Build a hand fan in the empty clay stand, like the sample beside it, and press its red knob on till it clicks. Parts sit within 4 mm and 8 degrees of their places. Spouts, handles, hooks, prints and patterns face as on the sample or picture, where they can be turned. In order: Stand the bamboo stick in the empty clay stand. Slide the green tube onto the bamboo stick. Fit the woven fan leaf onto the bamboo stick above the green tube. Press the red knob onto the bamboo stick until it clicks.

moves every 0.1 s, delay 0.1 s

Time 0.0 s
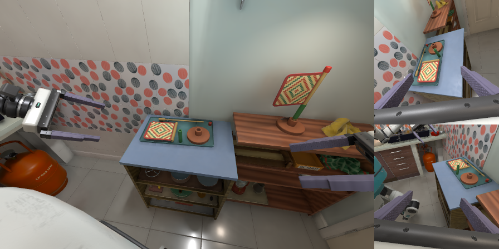C542 R569582300421556526544523587128e621575214 L422586345575557533516533407128e372575253 E525541

hold
B500500503
B501500511
B501500523
L499500500 B502500534
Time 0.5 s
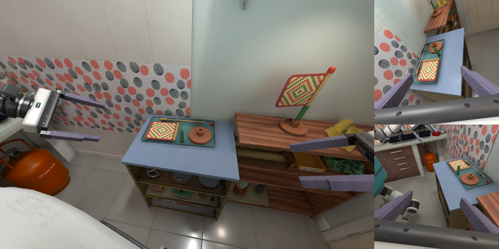C542 R569582301421556525544522587128e621575214 L420586345575557534517533407128e372575253 E525541

R499500500 B502500544
R499500501 B503500553
B503500561
L499500500 B504500567
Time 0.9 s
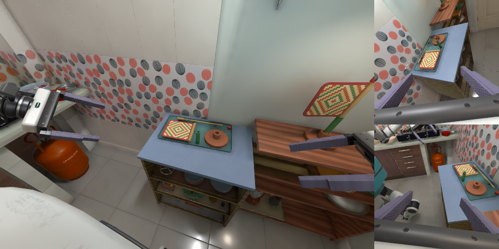C541 R568578302421556524543523588128e621571213 L420582344574557535518533407128e373571253 E525541

L499500499 B504500572
B504501575
B504501577
B504500576
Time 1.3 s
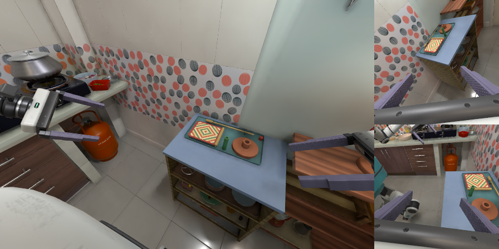C541 R563579307420556521539523589128e619572225 L412582343573557538522533408128e369572248 E525541

R500500500 B504500574
R500500500 B503500570
B503500565
B503500558
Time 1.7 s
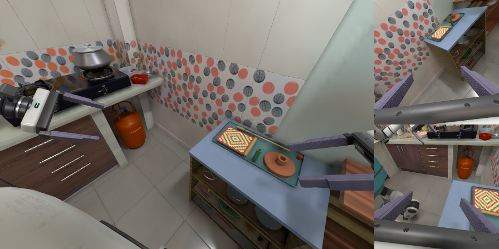C541 R566578305420556522540523589128e621571222 L416581343573557537520533408128e371571248 E525541

B503500549
L501500501 B502500540
R501500499 B502500530
B501501519
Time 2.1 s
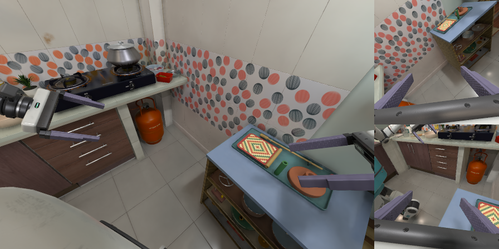C542 R568577302420556524542523588128e622570217 L419580343574557535518533408128e372570249 E525541

L501500500 B500501508
L501500500
hold
R501500500
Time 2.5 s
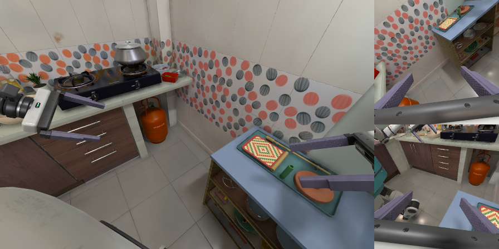C541 R573579302421556525544523587128e626572216 L425582346575557534517533407128e376571253 E525541

hold
hold
E499500
E486498
E459494
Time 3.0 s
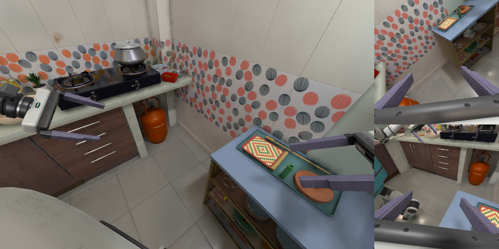C541 R569578303421556525544523587128e621571217 L421582347575557534517533407128e372571254 E524541

E426489
E395484
E374481
E365479
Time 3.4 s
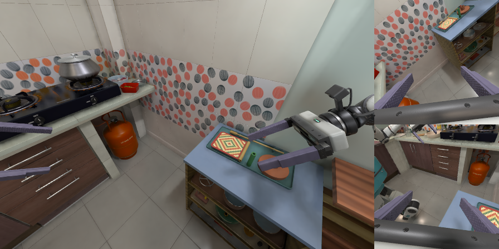C540 R549580316417556504520523595128e622573247 L395583320563557552540533415128e372572217 E501538

E370480
E388483
E418488
hold
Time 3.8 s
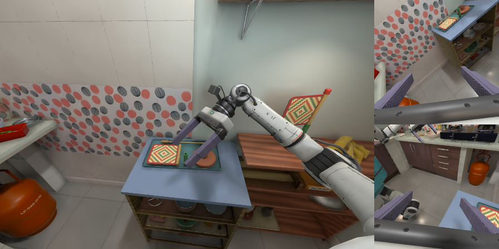C534 R495580330428556459466523591128e593573310 L362584251526557578579533449128e397573152 E474534

hold
hold
hold
hold
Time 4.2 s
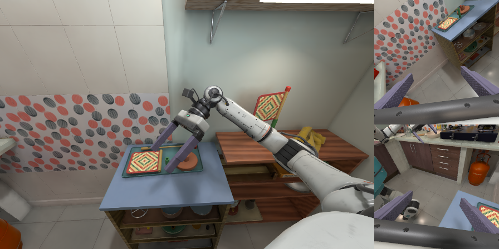C533 R475581326436556447451523584128e575574323 L357585226512557581587533464128e408574134 E468533

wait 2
R499502503499502499460
R498504507497504497460
R497508512494509493460
R495510517491515489460
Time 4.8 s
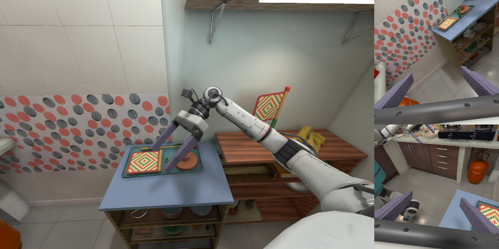C533 R474583328435556448455527585109e574574324 L357585225512557581587533464128e409574134 E468533

R495512520489520486460
R495513522488523484460
R495513522488525484460
R495513522489525485500
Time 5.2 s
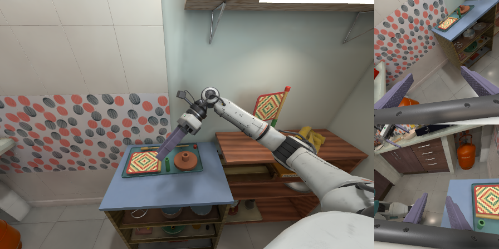C533 R471588337434563459492548587031e574572325 L357585225512557581587533464128e409574134 E468533

R496513523489526486500
R496514525489526487500
R496514525490526488500
R496515525490527489500
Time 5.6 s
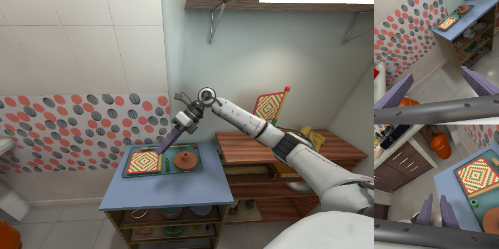C533 R470594346435570472530559575020e573570326 L357585225512557581587533464128e409574134 E468533

R496514526490528489500
R497515527490528490500
R497515527490528491500
R498515527491528492500
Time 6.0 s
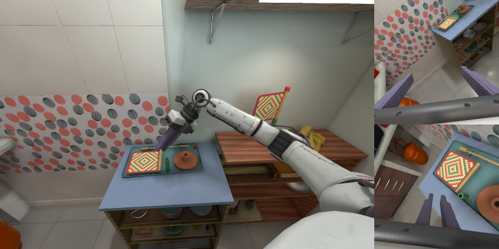C533 R468600358438578487566560545020e570568327 L357585225512557581587533464128e409574134 E468533

R498515527491528492500
R498515527491529493500
R498514527492530494500
R499514526493530494500
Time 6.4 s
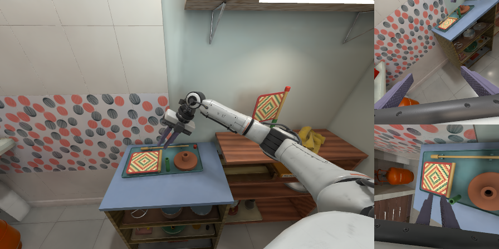C533 R467608372447585502584553497020e562568329 L357585225512557581587533464128e409574134 E468533

R499514525494530495500
R499514525494530496500
R500514525495530496500
R500514523496530497500
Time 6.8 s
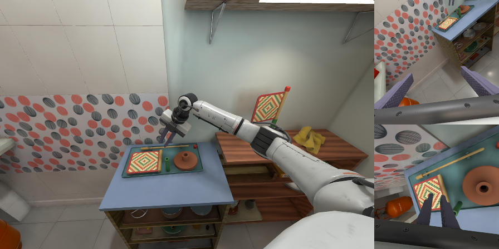C533 R466613382456589514579546459020e557567330 L357585225512557581587533464128e409574134 E468533

R500512522497531498500
R501512521497532498500
R501513520498532499500
R502513520499531500500
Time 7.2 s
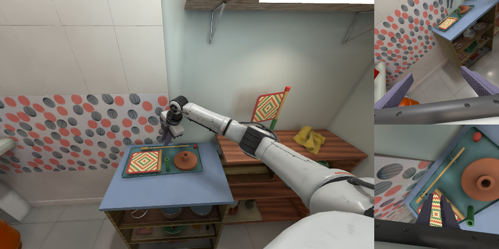C533 R466619392469591526552539424020e548567330 L357585225512557581587533464128e409574134 E468533

R502514519500527500500
R501514516501523501500
R500513511501515501500
R499510506500507501500
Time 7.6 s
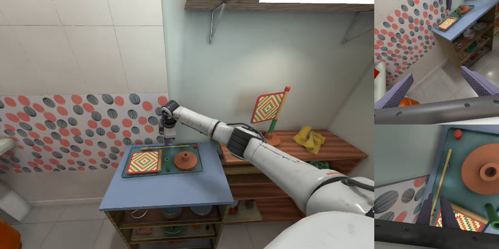C533 R467626400483591537514539409020e537568329 L357585225512557581587533464128e409574134 E468533

R500505503500503500500
hold
hold
hold
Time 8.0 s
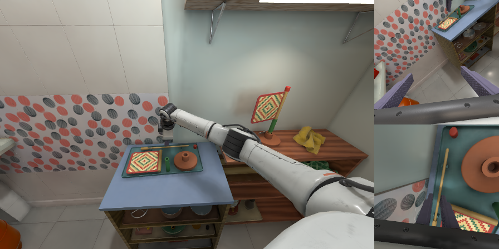C533 R467628401484591537510539408020e535568329 L357585225512557581587533464128e409574134 E468533

R500504500
R499508501
R498515503
R499520504
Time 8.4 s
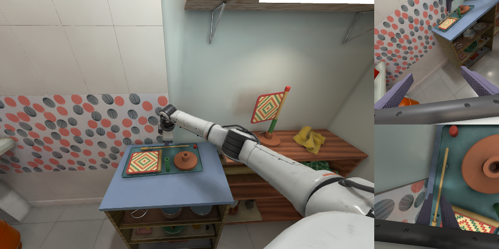C533 R466632402484591537510539408020e534569328 L357585225512557581587533464128e409574134 E468533

R498520503
R499516503
R499511502
R499507502
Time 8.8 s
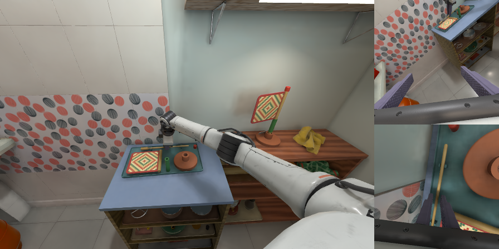C533 R466639403484592537510539408020e530570326 L357585225512557581587533464128e409574134 E468533

hold
hold
hold
R500500500500500500480
hold
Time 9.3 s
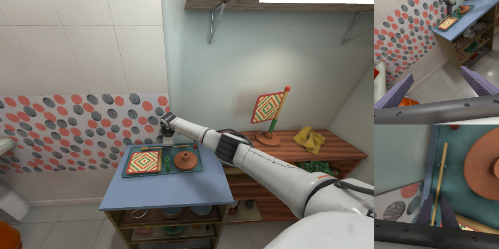C533 R466640404484591537510539408020e530570326 L357585225512557581587533464128e409574134 E468533

hold
hold
hold
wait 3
R500495499
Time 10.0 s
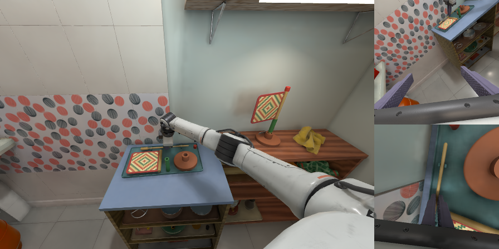C533 R466640404484591537510539408006e530570326 L357585225512557581587533464128e409574134 E468533

R501489498
R502481496501497500500
R503475492502493499500
R504473487504485499500
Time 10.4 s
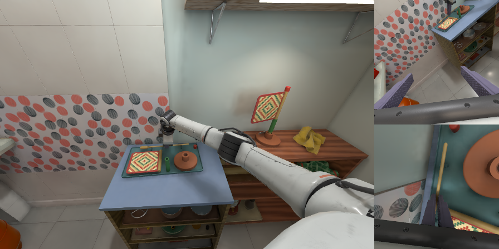C533 R466633402483591538513540409006e536570328 L357585225512557581587533464128e409574134 E468533

R506474483506478498500
R508477482508474499500
R508479483510471499500
R509480484512471499500
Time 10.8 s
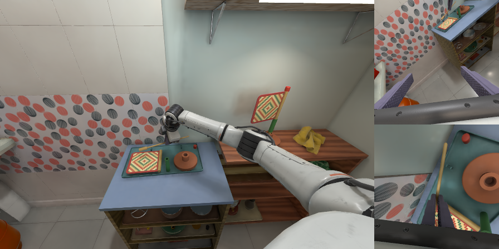C533 R469622395472587540543549424007e555570329 L357585225512557581587533464128e409574134 E468533

R510479484513472500500
R511479485515473500500
R512479486516474500500
R512480486517475500500
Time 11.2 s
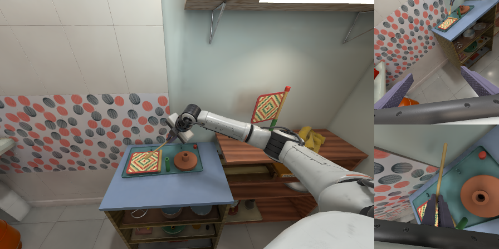C533 R474613388455578543569562462007e574568326 L357585225512557581587533464128e409574134 E468533

R513480488519476500500
R514480489521477500500
R514480490521479500500
R514481492522480500500
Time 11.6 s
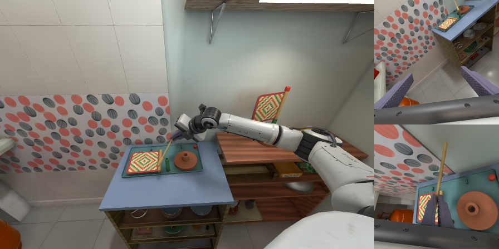C533 R479605383440566546575566502007e588564322 L357585225512557581587533464128e409574134 E468533

R513482493524481500500
R513483495525482500500
R512483496525483500500
R511484497526485500500
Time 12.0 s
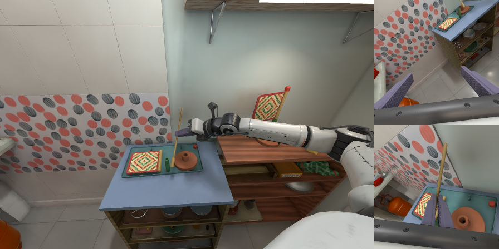C533 R486596380425547547566554551007e603555312 L357585225512557581587533464128e409574134 E468533

R510487498528487500500
R509488500529488501500
R509490500528489500500
R508493501525491499500
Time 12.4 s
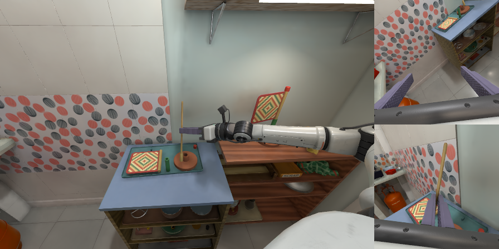C533 R490590379417529547555530578007e608552309 L357585225512557581587533464128e409574134 E468533

R507496502521494499500
R504500502514497499500
R502504501507499499500
hold
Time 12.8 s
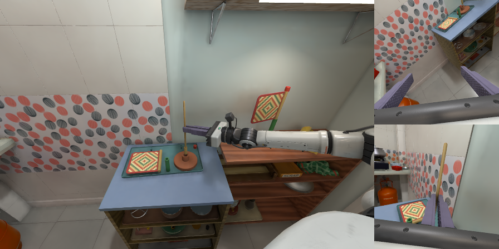C533 R493589380412515546546501589007e609553307 L357585225512557581587533464128e409574134 E468533

R500501500
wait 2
R500501500
R500503500501500501500
R500506500501500502500
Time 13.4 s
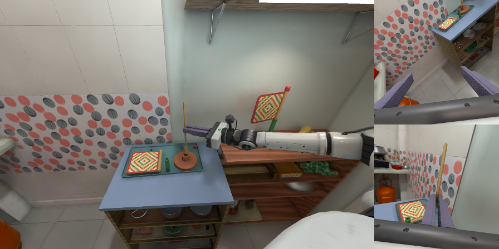C533 R493590380412514546546500589007e609554307 L357585225512557581587533464128e409574134 E468533

R500507500501500502500
R500510500
R500512500
R500513500
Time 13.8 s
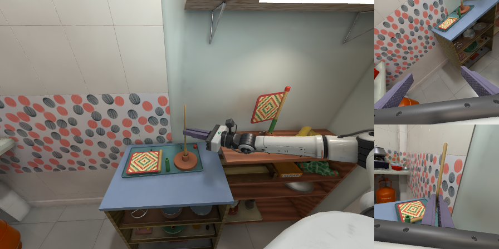C533 R493593380412512546546500589007e608556308 L357585225512557581587533464128e409574134 E468533

R501513500
R500511500
R500509500
R500507500
